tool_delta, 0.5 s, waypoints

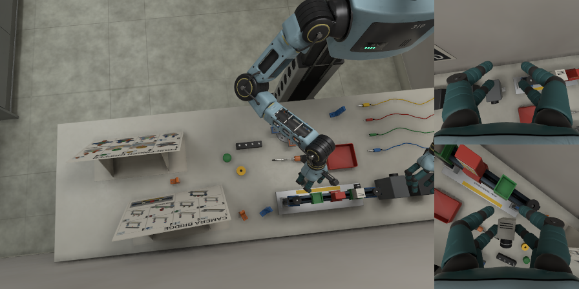R 352 1058 115, 14 92 -36, -78 -12 -62, 38, tips 18 -27 131, 19 27 131, -19 21 131, -19 -20 131. L 705 986 94, -4 71 -70, -100 0 5, 45, tips 18 31 131, 19 -30 131, -19 -30 131, -19 30 131. Base. Camera 1315, 1 97 24, 100 -1 0

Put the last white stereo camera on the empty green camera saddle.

R531492485506510562501t501500500i500500501m500483494r500516494 L500500500499499499499t500500500i500499500m500500500r500500500 B500500500
